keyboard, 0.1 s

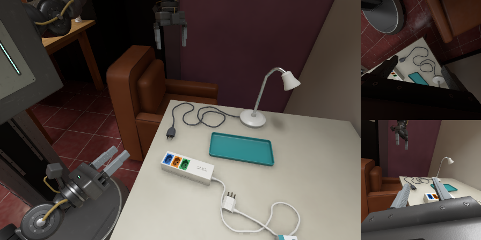R -178 419 325, 60 -8 80, 71 -42 -57, 58. L -40 304 802, 2 97 -24, 85 11 51, 110. Camera 569, -1 67 74, 100 2 0

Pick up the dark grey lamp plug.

L> a4 f18 s5 k2 e7 l1
